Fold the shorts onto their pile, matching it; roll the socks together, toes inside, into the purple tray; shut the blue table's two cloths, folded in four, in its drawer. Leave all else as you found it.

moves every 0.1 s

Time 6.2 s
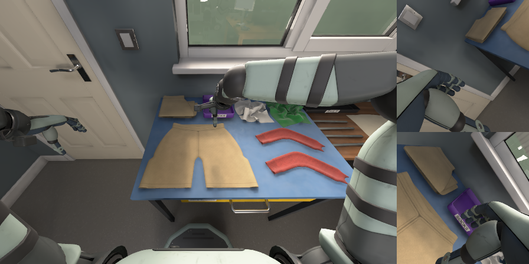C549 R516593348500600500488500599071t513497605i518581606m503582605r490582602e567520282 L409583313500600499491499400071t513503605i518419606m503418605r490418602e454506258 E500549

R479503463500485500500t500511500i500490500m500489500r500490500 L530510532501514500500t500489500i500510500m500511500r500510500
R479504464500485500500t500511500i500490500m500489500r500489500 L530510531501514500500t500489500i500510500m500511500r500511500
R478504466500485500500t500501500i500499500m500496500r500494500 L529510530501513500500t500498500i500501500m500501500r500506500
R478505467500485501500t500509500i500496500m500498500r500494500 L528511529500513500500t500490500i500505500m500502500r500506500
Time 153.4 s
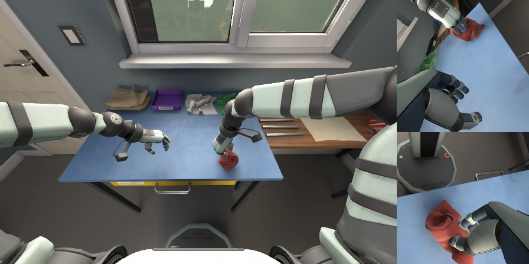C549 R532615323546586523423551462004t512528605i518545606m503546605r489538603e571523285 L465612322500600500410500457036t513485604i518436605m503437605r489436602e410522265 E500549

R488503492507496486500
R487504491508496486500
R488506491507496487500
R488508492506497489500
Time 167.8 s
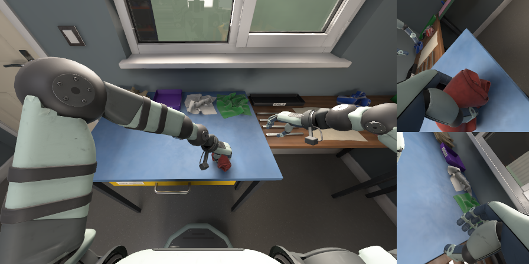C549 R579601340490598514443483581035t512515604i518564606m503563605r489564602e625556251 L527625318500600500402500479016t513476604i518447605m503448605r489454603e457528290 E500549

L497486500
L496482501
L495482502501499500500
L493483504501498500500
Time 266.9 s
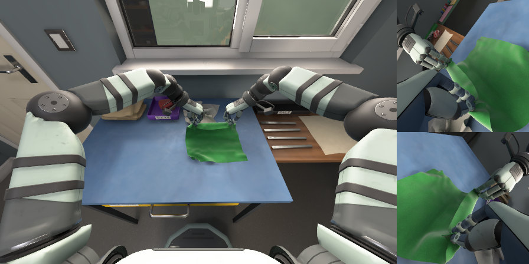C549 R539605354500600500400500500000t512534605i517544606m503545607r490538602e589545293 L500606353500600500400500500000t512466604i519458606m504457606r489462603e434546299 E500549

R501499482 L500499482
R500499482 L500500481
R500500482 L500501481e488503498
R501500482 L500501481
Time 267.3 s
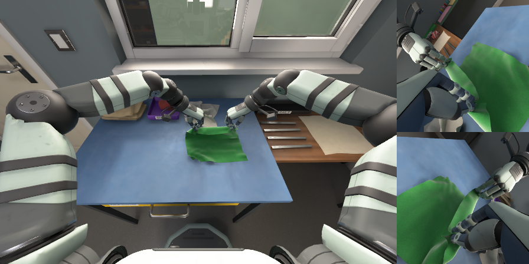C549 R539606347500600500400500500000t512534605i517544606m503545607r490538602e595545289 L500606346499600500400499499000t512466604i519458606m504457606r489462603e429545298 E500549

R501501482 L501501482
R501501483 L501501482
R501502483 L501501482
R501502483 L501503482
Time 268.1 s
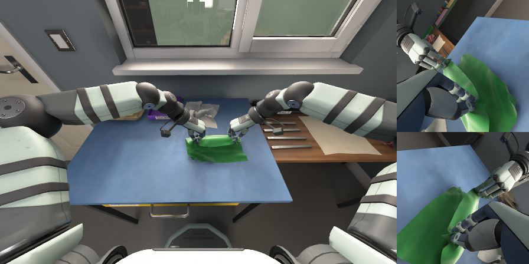C549 R540609334500600500400500500000t512534605i517544606m503545607r490538602e605547282 L501610332499600500400499499000t512466604i519458606m504457606r489462603e421545295 E500549

R501508485 L500508485
R501510486e507509497 L501510486
R501511487 L501511486
R500512488 L500512487
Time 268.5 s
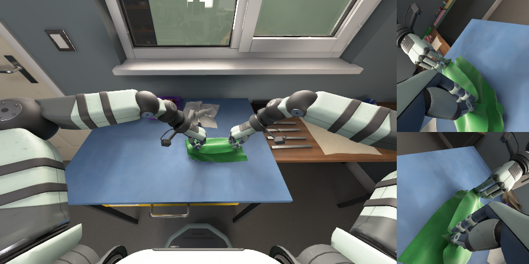C549 R541613328500600500400500500000t512534605i517544606m503545607r490538602e609549279 L502614326499600500400499499000t512466604i519458606m504457606r489462603e419547295 E500549

R500512489 L500512488
R500511491 L500511491
R500508493 L500509493
R500504496
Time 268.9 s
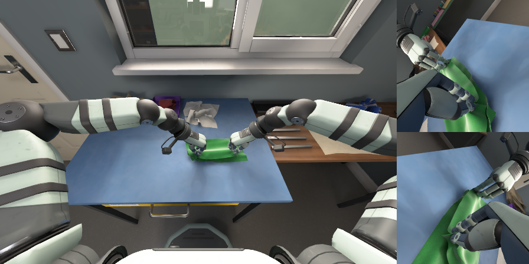C549 R541617325500600500400500500000t512534605i517544606m503545607r490538602e611551278 L502618322499600500400499499000t512466604i519458606m504457606r489462603e418548295 E500549

hold
L499499499500500499500
hold
hold
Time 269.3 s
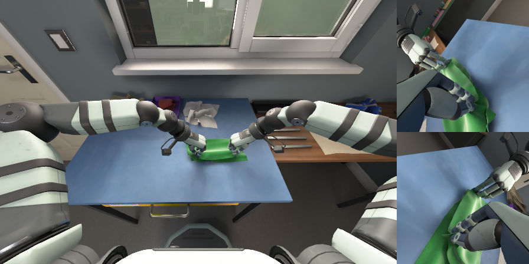C549 R541618325500600500400500500000t512534605i517544606m503545607r490538602e611552278 L502619322500600500400500499000t512466604i519458606m504457606r489462603e418549295 E500549

hold
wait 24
R500504498 L499503498
R500507497 L499507497
R500509496500499500500 L499510496
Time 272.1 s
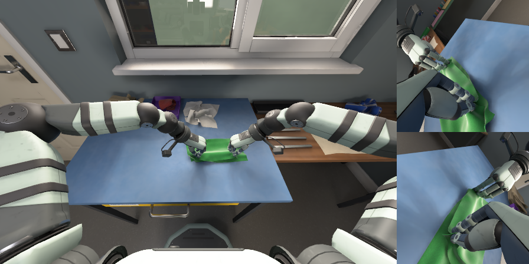C549 R541620324500600500400500499000t512534605i517544606m503545607r490538602e611552278 L502621322500600500400500499000t512466604i519458606m504457606r489462603e418550295 E500549

R500509497 L499510496
R500509497 L499509496e501510504
R500508497 L499508497e500508503
R499505497 L499505498e501504502
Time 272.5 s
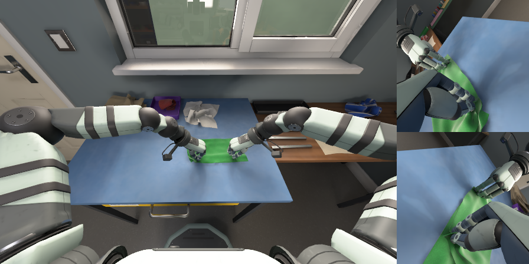C549 R541624323500600500400500499000t512534605i517544606m503545607r490538602e611554279 L502624321500600500400500499000t512466604i519458606m504457606r489462603e417552296 E500549

Le501502501
L500500498
hold
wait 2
R501500499t502508497i500497498m501499498r499507501 L498500499t501493497i499501499m500499498r499493501
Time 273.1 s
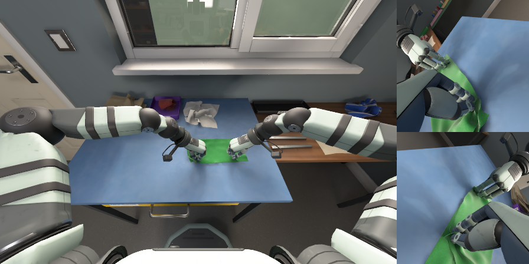C549 R541624323500600500400500499000t512534605i517544606m503545607r490538602e611554279 L502625320500600500400500499000t512466604i519458606m504457606r489462603e417553296 E500549

R503500499t501492500i500511501m500510500r498521502 L497500499t501509500i500487501m500490500r498482501
R503500499t501481500i500520499m500518499r499526500 L496500499t501520500i500478500m500480500r499476500
R503499499t501478500i500518499m500516499r500517499 L496499499t501521501i499480500m500479500r501480499
R502499498t500485500i500512499m500512499r502507498 L496499499t500514500i499487499m500487499
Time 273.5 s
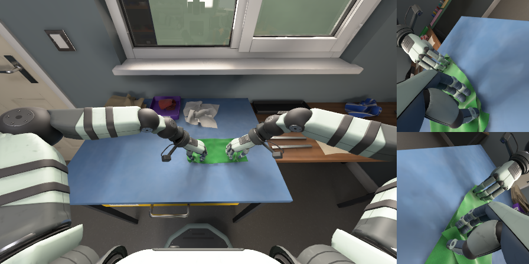C549 R542624323500600500400500499029t513519605i518561606m503561606r488562603e612554278 L501625320500600500400500499029t513481605i518439606m504440606r488439603e416553296 E500549

R502499498t500494500r501504499 L497500499i499495499r501495499
R503500498m500502500 L497500499
R503500499r500503500 L497500499
R503500499 L496500499
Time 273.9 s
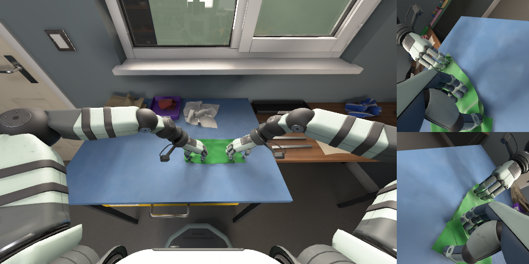C549 R544624323500600500400500499040t513513605i518565605m503566605r489566602e613554277 L500625320500600500400500499040t513487604i517434605m503435605r489434602e415553295 E500549

R502500499500501500500 L496500499
R502500498 L496501499
R503501498 L497501499
R503501498 L497501499
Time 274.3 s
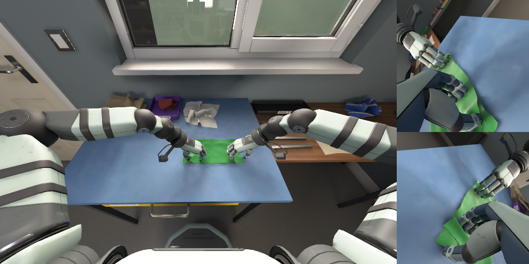C549 R545624323500600500400500500040t513513605i518565605m503566605r489566602e614555277 L499625320500600500400500499040t513487604i517434605m503435605r489434602e414553295 E500549

R503501499 L496501499
R502501499499500500500 L496501498
R502501499 L496501498
Li500501500
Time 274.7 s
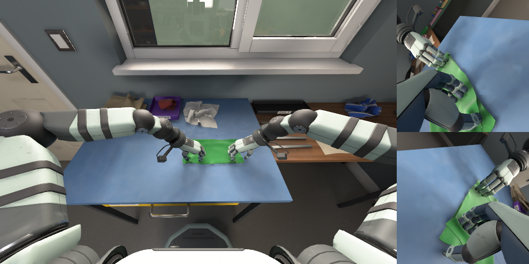C549 R546625323500600500400500500041t513513605i518566605m503566605r489566602e614555276 L498626320500600500400500499039t512486604i517434605m503434605r489434602e413553295 E500549

R501501499
Ri500498500m501499500
Lt500503500i501502500
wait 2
R503501499i500497500 L499501499499500500500t500503501
R505500498501500499500
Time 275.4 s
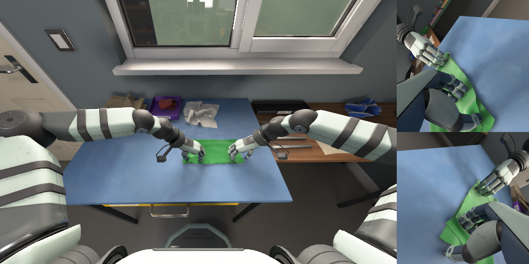C549 R547625323499600500400499500041t513513605i518567605m504566605r489566602e614555276 L497626320500600500400500499040t512486604i518434605m504434605r489434602e413553295 E500549

R507500498m500498500 Lt500503501
R507501499
R507501499
R506500499i500497500 Lt501503500i499501501
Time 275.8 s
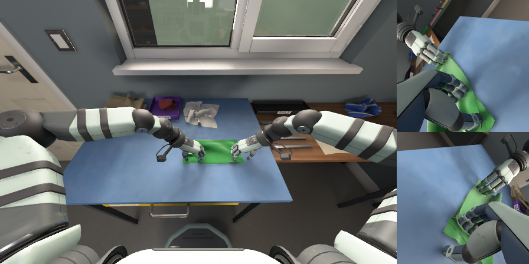C549 R549625323500600500400500499040t513513605i518566606m504565605r489566602e615555275 L497625320500600500400500499039t512486605i518435605m504434605r489434602e413553295 E500549

R506500499i500496499 Lt501504500i499500500
R507501499m499499499 Li499500500
R507501499
R507501499
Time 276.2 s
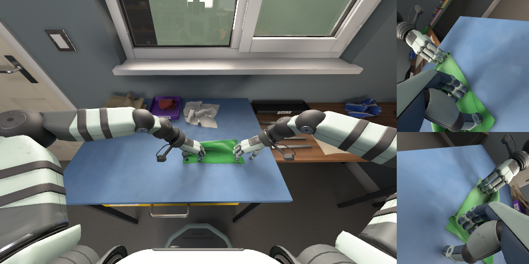C549 R552625322500600501400500499041t513513605i518566605m503567605r489566602e616556273 L497625320500600500400500499039t513486605i517434605m504434605r489434602e413553295 E500549

R507501499m500497500
R508501499
R508501499m500496500 Lt500505500
R507501499 Li501501500
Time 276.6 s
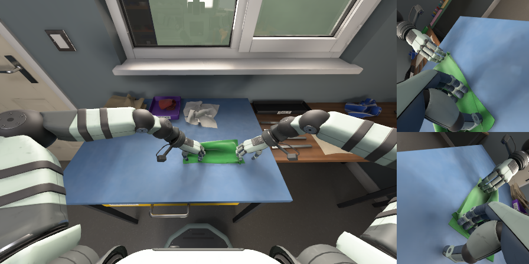C549 R554624322500600501400500499040t513513605i518564605m503568605r489566602e617556272 L497625320500600500400500499039t513486605i517435605m504434605r489434602e413553295 E500549

R506501499i500501501 Li501500500
R506500499i500502501m500499500
R506500499m501500500
R505500499i500501500m501501500
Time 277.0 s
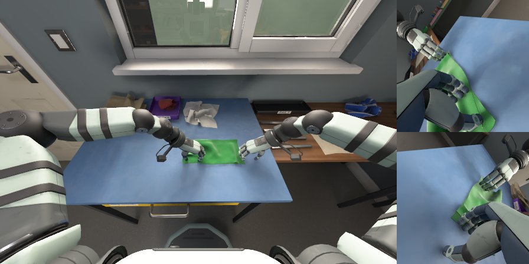C549 R557625322500600500400500500040t513513605i518566606m503564605r489566602e618556271 L497625320500600500400500499040t513488605i518436605m504435605r489434602e413553295 E500549

R503500499
Rm500501500 Li500498500
hold
Ri500497499
R500498500t500499499m500502500r500501500 L499500499t500504500i500497500m500499500r500499500
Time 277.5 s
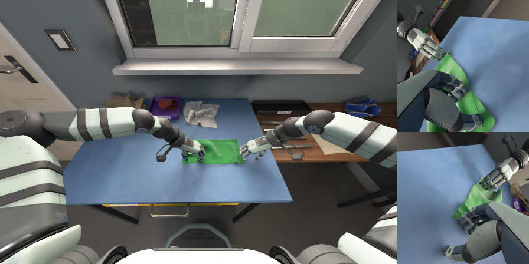C549 R558625322500600500400500500041t513513605i518567605m504565605r489566602e618556270 L497625320500600500400500499040t513488605i518435605m504435605r489434602e413553295 E500549

R500490500t500499500i500498500 L499491500
R499480501i500501500m500501500 L498481500
R498475503500504500500 L498475502501497500500t501500500i499500500
R497476505500508500500i500501500 L496476505500493500500t500498500i500501500
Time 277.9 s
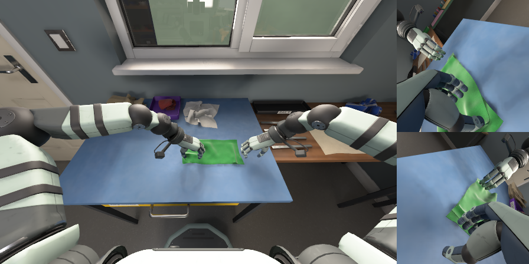C549 R558620322500600500400500500042t512512605i517566605m504567605r489567602e618554269 L497621320500600500400500499045t513491605i518432605m503434605r489433602e413550292 E500549

R496481510500512500500 L495480511500489500500t500497500
R494485515500514500500 L493484516500487500500
R491488519500515500500 L491487520500487500500
R489489522500516500500 L490488524500487500500
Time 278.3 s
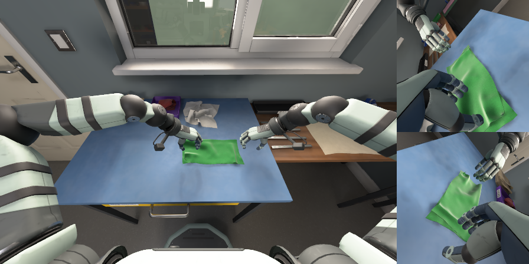C549 R556612329500600500402500521042t512512605i518567605m504567605r489567602e617552270 L494612327500600500402500481043t513488605i518433605m503434605r489433602e411547290 E500549

R488490524500516500500 L489490527500486500500
R487491526500516500500 L489491529501486500500
R486493528500515500500e485497519 L490493530501487500500e504502504
R485495529501515499500e484498520 L490494531500487500500
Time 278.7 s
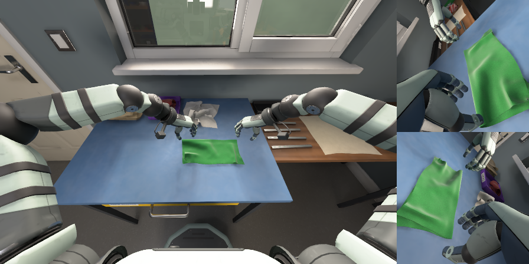C549 R551608340500600499409500542042t512512605i518567605m504567605r489567602e612549276 L490609339500600500408500462042t513488605i518433605m503434605r489433602e413546291 E500549

R485496529501516499500 L491496531500486500500
R486496527501516500500 L492496531501486500500
R486497525500515500500 L493497529501487500500
R486498524501515500500 L494498527500487500500
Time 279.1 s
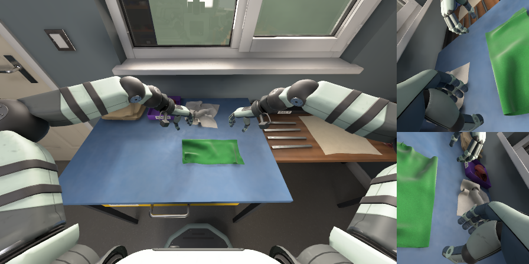C549 R545607352500600499421501561042t512512605i518567605m504567605r489567602e605547283 L487607352500600500417500445042t513488605i518433605m503434605r489433602e416546293 E500549

R486499524501516500500 L496500526500486500500
R487500524501516500500 L497500526501486500500
R487500524500515500500 L497500526501486500500
R486500524500515500500 L496500526500486500500
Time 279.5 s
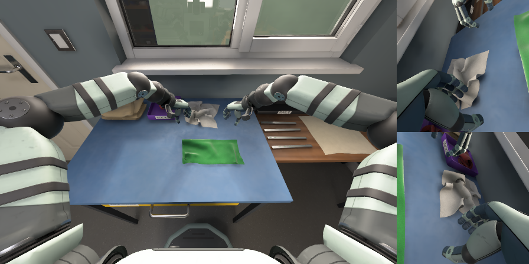C549 R540607361500600499435500576042t512512605i518567605m504567605r489567602e596546289 L485607362500600500428500431042t513488605i518433605m503434605r489433602e422546296 E500549

R485501524501516499500 L496500527500486500500
R485501524501516499500 L497501527501486500500
R485502525501515500500 L498502527501486500500
R485502525501515500500 L498502527500487500500
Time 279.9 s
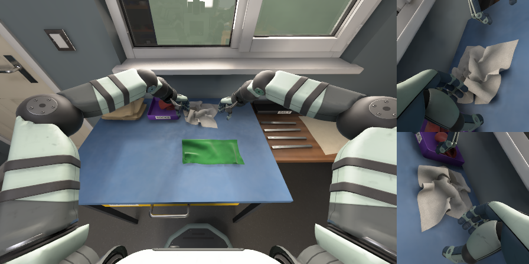C549 R533608373500600499456501590042t512512605i518567605m504567605r489567602e584546296 L484608376500600500445500416042t513488605i518433605m503434605r489433602e431548299 E500549

R485503524500515500500 L498503528500487500500
R484504524501516500500 L498504527501486500500
R483505525501516499500 L498505527501486500500
R484506525501515499500 L498505527501487501500
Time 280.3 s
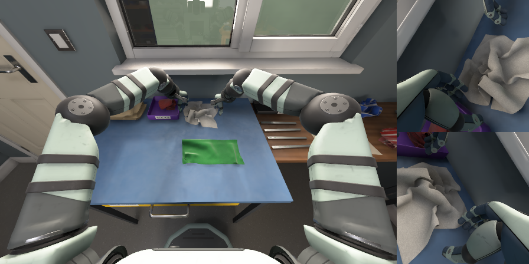C549 R526610384500600499477501597042t512512605i518567605m504567605r489567602e568549302 L483610388501600499463500407042t513488605i518433605m503434605r489433602e443551303 E500549

R486505520500512500500 L500505522501489501500
R490503514501509500500 L501504515501492500500
R495501506 L500501506
hold
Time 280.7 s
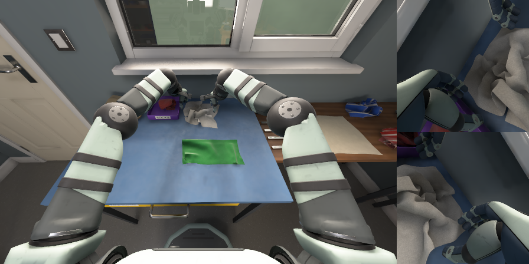C549 R522612390500600499490501600042t512512605i518567605m504567605r489567602e555553304 L483612395500600500474500403042t513488605i518433605m503434605r489433602e455557305 E500549

L499499498500499500500
R501499498500500500500
hold
hold
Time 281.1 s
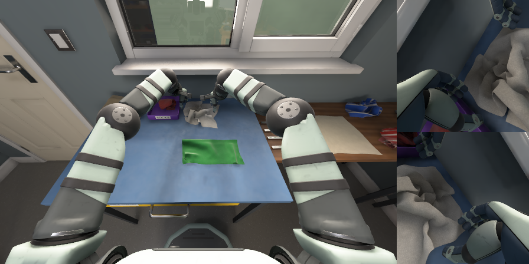C549 R522612390500600500491500600042t512512605i518567605m504567605r489567602e554553305 L483612395500600499475499403042t513488605i518433605m503434605r489433602e456558305 E500549

hold
hold
R500499497 L500498496
hold
hold
